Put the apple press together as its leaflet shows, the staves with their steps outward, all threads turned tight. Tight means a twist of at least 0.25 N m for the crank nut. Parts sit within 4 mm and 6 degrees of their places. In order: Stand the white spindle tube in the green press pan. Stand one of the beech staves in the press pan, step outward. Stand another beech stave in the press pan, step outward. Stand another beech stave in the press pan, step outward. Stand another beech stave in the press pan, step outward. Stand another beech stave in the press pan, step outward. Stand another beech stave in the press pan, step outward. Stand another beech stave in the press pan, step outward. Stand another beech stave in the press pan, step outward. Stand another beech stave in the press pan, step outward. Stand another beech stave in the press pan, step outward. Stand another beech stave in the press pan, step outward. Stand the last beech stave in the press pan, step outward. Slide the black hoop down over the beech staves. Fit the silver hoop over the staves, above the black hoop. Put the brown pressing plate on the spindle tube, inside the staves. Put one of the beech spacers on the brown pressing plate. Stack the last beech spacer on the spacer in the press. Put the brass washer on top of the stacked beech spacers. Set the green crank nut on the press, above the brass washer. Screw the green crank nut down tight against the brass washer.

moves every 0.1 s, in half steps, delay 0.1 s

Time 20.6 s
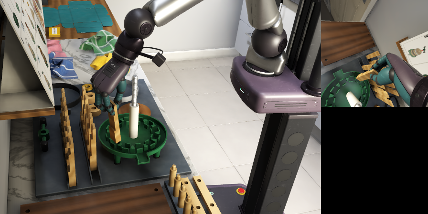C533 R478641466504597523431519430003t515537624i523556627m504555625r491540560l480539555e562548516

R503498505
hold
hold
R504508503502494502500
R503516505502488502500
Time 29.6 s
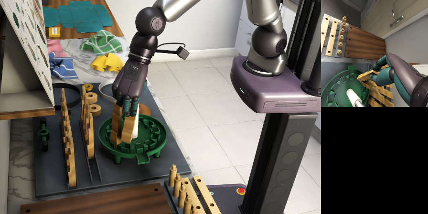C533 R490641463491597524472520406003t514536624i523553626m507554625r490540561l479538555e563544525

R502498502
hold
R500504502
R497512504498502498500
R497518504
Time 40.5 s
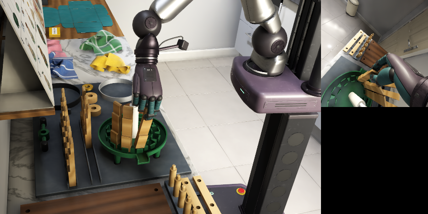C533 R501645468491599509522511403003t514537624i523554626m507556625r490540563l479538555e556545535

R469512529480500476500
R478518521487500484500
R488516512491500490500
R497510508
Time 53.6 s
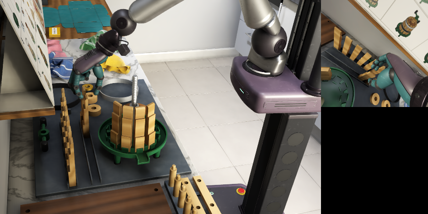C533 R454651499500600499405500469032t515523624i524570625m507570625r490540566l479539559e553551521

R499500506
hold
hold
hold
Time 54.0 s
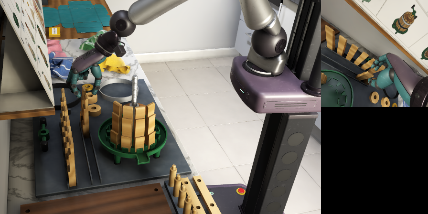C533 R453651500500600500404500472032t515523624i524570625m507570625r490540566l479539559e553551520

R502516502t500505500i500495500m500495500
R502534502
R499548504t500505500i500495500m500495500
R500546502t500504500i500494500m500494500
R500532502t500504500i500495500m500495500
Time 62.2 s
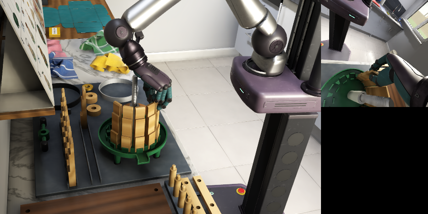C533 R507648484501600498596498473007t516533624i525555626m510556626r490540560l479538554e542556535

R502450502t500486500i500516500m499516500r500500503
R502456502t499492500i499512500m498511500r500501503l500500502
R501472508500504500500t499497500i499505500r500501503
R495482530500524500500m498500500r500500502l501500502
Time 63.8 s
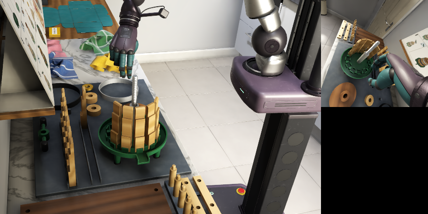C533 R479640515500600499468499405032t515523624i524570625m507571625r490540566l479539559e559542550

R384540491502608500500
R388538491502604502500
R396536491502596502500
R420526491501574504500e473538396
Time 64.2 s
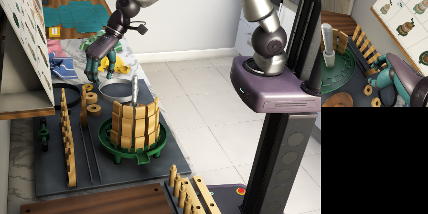C533 R462647514501600500422501438032t515523624i524570625m507571625r490540566l479539559e554546542

R445518491501550504500
R471508493502528502500
hold
hold
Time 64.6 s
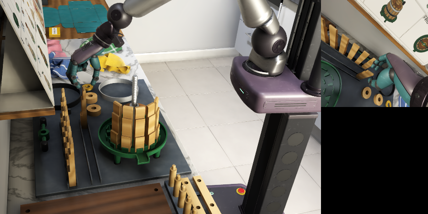C533 R450651513500600500404500471032t515523624i524570625m507571625r490540566l479539559e550551526

hold
hold
hold
hold
R502516502t500504500i499496500m500495500
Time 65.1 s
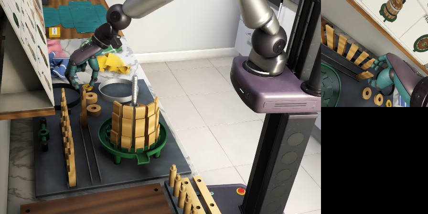C533 R450651513500600500404500472032t515523624i524570625m507571625r490540566l479539559e550552526

R500532500
R500546500t500504500i500496500m500495500
R500546500t500503500i500496500m500495500
R502532502t500503500i500496500m500495500
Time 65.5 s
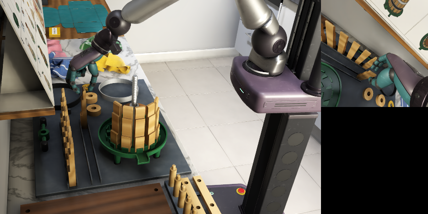C533 R449658513500600500404501471022t515528624i524565625m507564625r490540566l479539559e546554526

Rt500503500i500496500m500495500
Rt500503500i500496500m500495500
R502500500t500503500i500496500m500495500
Rt500504500i500496500m500495500
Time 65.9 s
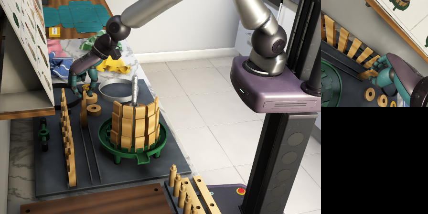C533 R449660513500600500404500471014t515531624i524561625m507559625r490540566l479539559e546555527

Rt500499500i500496500m500495500
Ri500496500m500495500
Ri500496500m500495499
Ri500495500
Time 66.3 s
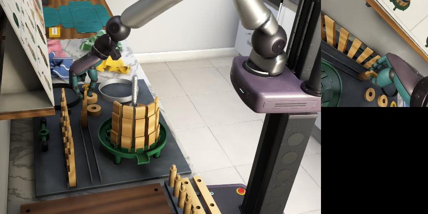C533 R449660512500600500404500471009t515530624i524555625m507552626r490540566l479539559e545555527

Ri500495500m499500500
Rt500507499i499498499m499497499
Rt501518495i498495497m499492496r500500498l500500498
Rt503527490i497491495m499487493r500500497
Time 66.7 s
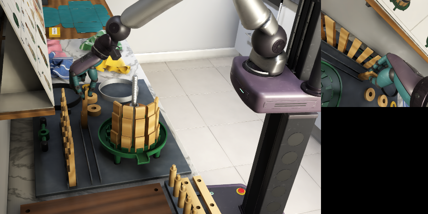C533 R449660512500600500404500471005t515532624i523553625m506551625r490540565l479539559e545555527

Rt503527489i497489494m499487492l501500497
Ri498487495m498485492r500500497
Rr500500497l501501498
Rl500500498
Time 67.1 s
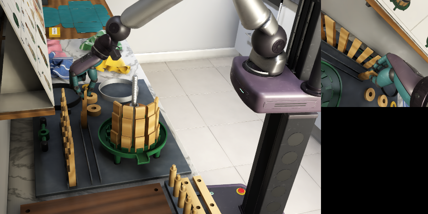C533 R449660512500600500404500471003t516533624i524552625m507551625r490540562l479539556e545555527

Rt502527489i496489494r500500497l500500498
hold
Ri496490495r500501497l500501498
Rl501498500
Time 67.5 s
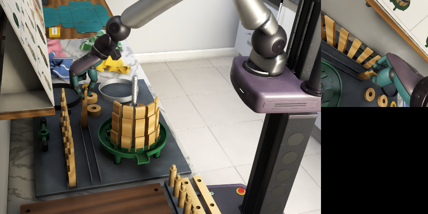C533 R449660512500600500404500471003t516533624i523552624m508550625r491540559l479540553e545555527

hold
Rm497487493
Rl501500501
hold
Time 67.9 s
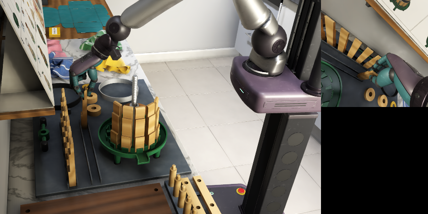C533 R449660512500600500404500471003t516533624i523552625m506551626r491541558l480538554e545555527

hold
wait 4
R504488503
R504474503
R502456502
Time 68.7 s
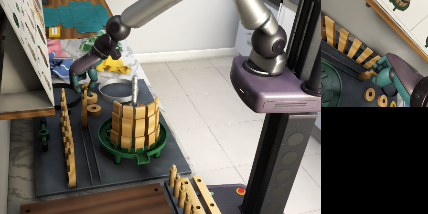C533 R449658512500600500404500471003t515533624i523552625m504551626r491541558l480538554e546554527

R504446503500498500500
R514450500500482500500
R529464497502462498500
R541470495505440497500e508480562
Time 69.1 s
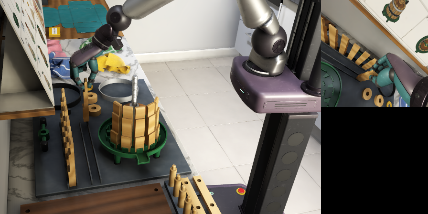C533 R451651512500600500406500466003t515533624i523552625m504550626r491541558l480538554e549551527

R552472493505426497500e505484564
R556470491505418497500
R560470492505416497500
R561470490507416497500
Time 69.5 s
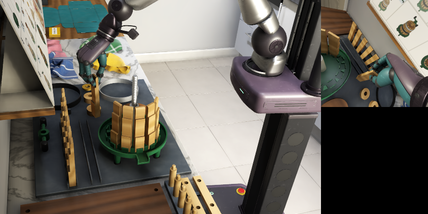C533 R460646511501600505433504426003t515533624i523552625m504550626r491541558l480538554e551548540

R561470490506416499500
R561470490506414499500
R560470492506414499500
R560472492506414501500
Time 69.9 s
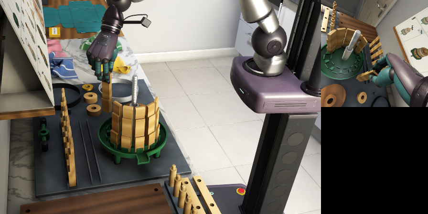C533 R471641509498600509478508403003t515533624i523552625m504550626r491541558l480538554e552547545

R560472492506416501500
R562474490506416501500
R562476492506416503500e501498494
R562482492504416503500
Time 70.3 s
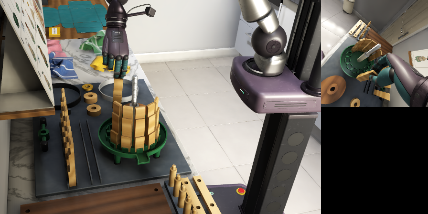C533 R479637507492599510521512403003t515533624i523552625m504550626r491541558l480538554e552546546

R562486492503416505500
R562490492503414505500
R562494492503414505500
R562498492503416505500
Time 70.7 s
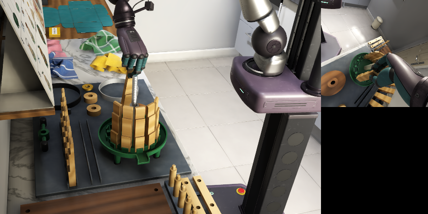C533 R489635506484599506565515426003t515533624i523552625m504550626r491541558l480538554e553545546

R562502494503416507500
R560506494501416506500
R560510494499416506500
R560514494499416506500
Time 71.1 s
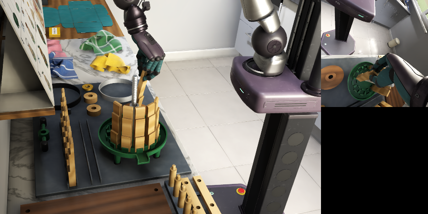C533 R499636504479598498593519467003t515533624i523552625m504550626r491541558l480538554e556544545

R560518496499418506500
R558520495497420506500
R553520497497426504500
R541516497497442504500
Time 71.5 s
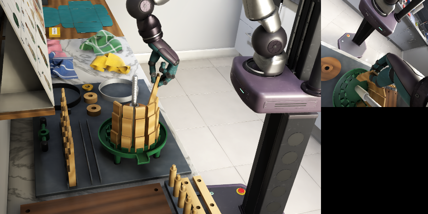C533 R509639502480597486596522514003t515533624i523552625m504550626r491541558l480538554e559542544

R529512499498460502500
R516506501498478502500
R508502501500490500500
hold
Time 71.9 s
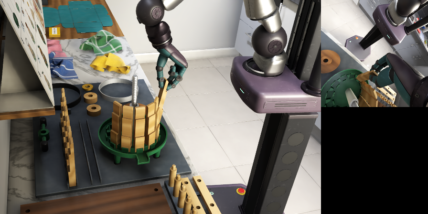C533 R514641501482596480590524536003t515533624i523552625m504550626r491541558l480538554e561541544

hold
R502498502
hold
R500502502498500500500
R498512500496498497500e483508507
R496518497494496497500e474512512
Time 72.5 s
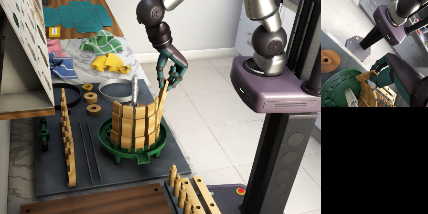C533 R514641501483596480590524537003t515533624i523552625m504550626r491541558l480538554e560542544

R496518497e478512510
R500514500
R502510502
R503508505
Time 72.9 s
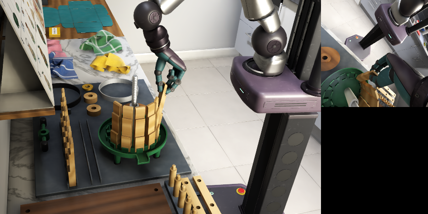C533 R513644500484596478590523538003t515533624i523552625m504550626r491541558l480538554e557543545

R501504504502500498500
R494500497510500491500
R485496483519500485500
R475500469526500478500
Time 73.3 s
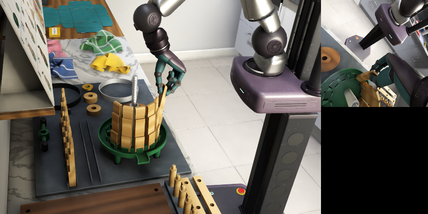C533 R513645500486597479590521538003t515533624i523552625m504550626r491541558l480538554e555544545

R471506465528500478500
R477512468523500482500
R485518479516500489500
R493518491509500493500
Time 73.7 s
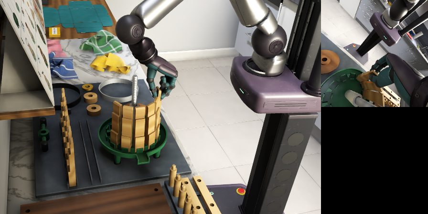C533 R509646495498600494591504540003t515533624i523553625m504550626r491541558l480538554e544554536

hold
R500504500
hold
hold
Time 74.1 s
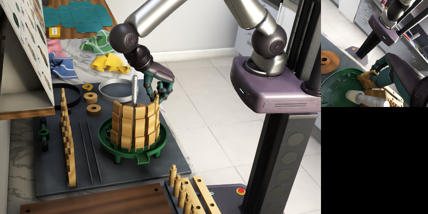C533 R508649494501600499592499540003t515533624i523552625m504550626r491541558l480538554e540557533

hold
R502498502t502520493i498491497m501490495l499500500
R502494502t501507498i499497499m500497498l499500500
R502488502t500499500i500501500m499501500l501500500
R502482502t499497500i500503500m498503500l501500500
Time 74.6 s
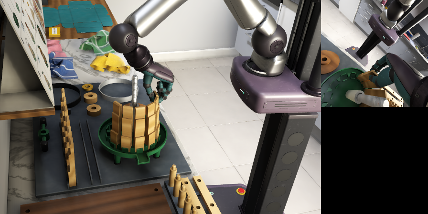C533 R508648494501600499591499540005t516533624i522553625m505551626r491541557l479538554e540557533

R504464503t500495500i500505500m499505500
R504450503t500484500i501519500m500521499r500499503l500500503
R502456502t500488500m501520499r500499506
R499474508500506500500t499494500m502514500
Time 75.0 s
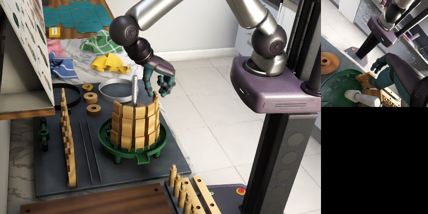C533 R508642494501600498591500540028t516522624i523566625m504565626r491540559l479538555e542556534

R491492527500528500500r499500504l500500501
R481502552500554500500t500502500m501501500l500500501
R473506577500582500500r500500502l500500501
R464508591500600500500r500500502
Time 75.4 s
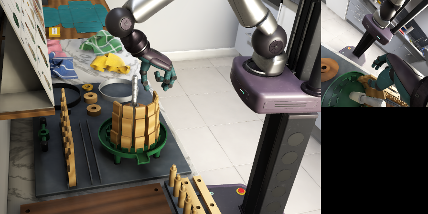C533 R506641499501600498598500522038t515520624i523573625m506573625r490540564l479538558e543554537

R458510594500610500500l500501501
R451512589500614500500
R445514576500616500500l500501501e510492550
R434514564500616500500e509494540
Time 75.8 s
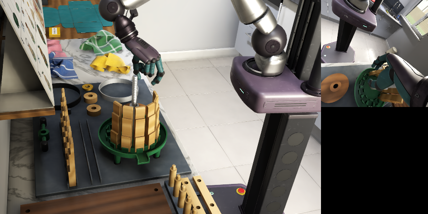C533 R498643514500600499591500458038t515520624i523573625m506573625r490540566l478539559e544552549

R425516548500614500500
R417520537500614502500
R407522523500614502500
R401524512500614502500
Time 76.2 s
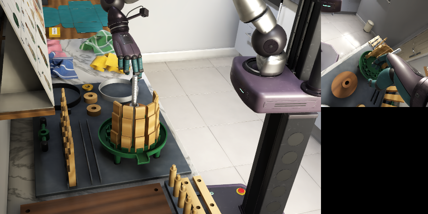C533 R482647522500600500535500406038t515520624i523573625m506573625r490540566l478539559e545552556

R396524503500614500500
R394524500500616500500
R395524499500616502500
R395524499500614502500e490506452
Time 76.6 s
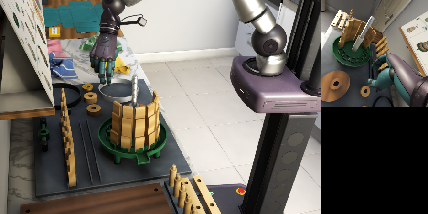C533 R464651523501600500466500406038t515520624i523573625m506573625r490540566l478539559e544553554

R395524499502614502500
R395524497502614502500
R403522496502606502500
R412520493501592504500
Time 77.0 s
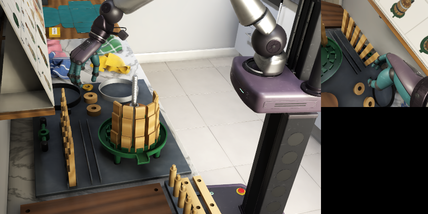C533 R446656523502600500415501448038t515520624i523573625m506573625r490540566l478539559e541556541

R426518480501560504500
R439516467
R455514464
R470512473
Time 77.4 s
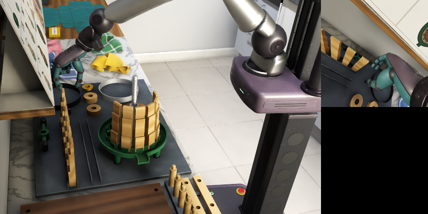C533 R435658520500600499404500472038t515520624i523573625m506573625r490540566l478539559e537561530

R484506485
hold
hold
hold
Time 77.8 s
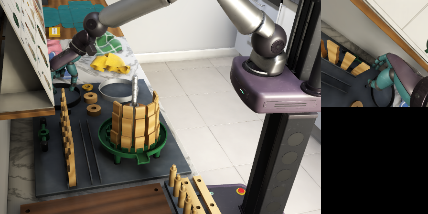C533 R432660517500600500404500472038t515520624i523573625m506573625r490540566l478539559e535565527

hold
R502498500
hold
R500498500
R500498500
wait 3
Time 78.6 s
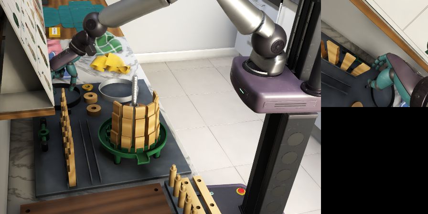C533 R431660517500600500404500472038t515520624i523573625m506573625r490540566l478539559e535566527

R505498495t500504500i500495500m500495500
R509498485
R512498467500498500500t500504500i500495500m500495500
R513498458t500504500i500495500m501495500
R513500460500496500500i500495500m501495500
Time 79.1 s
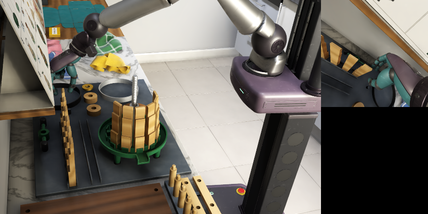C533 R432660514500600500404500472029t515524624i523569625m506569625r490540566l478539559e536565525

R511500469t500503500i500495500m500495500
R509498483t500504500i500495500m500495500
R505498493i500495500m500495500
Rt500504500i500495500m500495500
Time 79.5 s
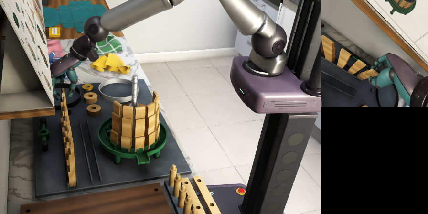C533 R434660508500600500405500470018t515529624i524562625m506562625r490540566l478539559e537565522

Rt500504500i500495500m500495500
Rt499504500i500495500m500495500
Rt499504500i500495500m500495500
Rt500504500i500494500m500495500
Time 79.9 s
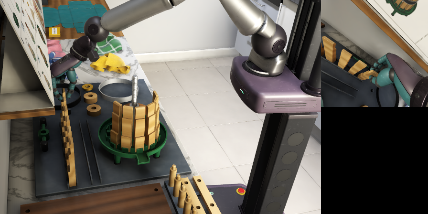C533 R434660508500600500405500470008t515533624i524556626m507556625r490540566l478539559e537565522

Rt501506498i499497498m500497498
Rt502517494i498493497m499494496r500500498l501500498
Rt503527488i497490494m499489493r500500497
Rt503527488i497487494m499488493r500500497l501501497
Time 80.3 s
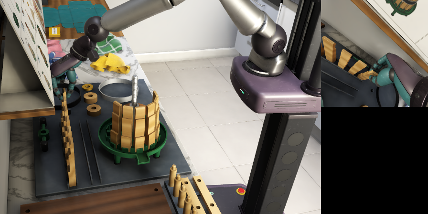C533 R434660508500600500405500470004t515535624i523554626m506554625r490540565l479539558e537565522

Rt503527489i497486494m498487493r500500497
Rt503526489l501499497
hold
hold
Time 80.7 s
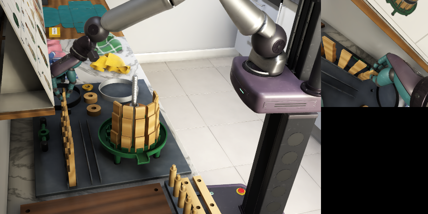C533 R434660508500600500405500470003t515536624i523554625m504554625r490540562l479540555e537565522

Rl501499500
hold
Rt503526489
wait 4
R508486503497500504500
R515474507496500510500
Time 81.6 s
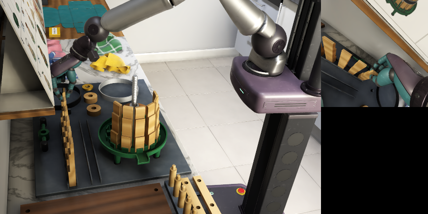C533 R434660508500600500405500470003t515535624i523554625m503553625r490540561l480538555e537565522

R523456510495500517500
R531448511495502519500e542448527
R539456511498518514500
R545470510501536504500
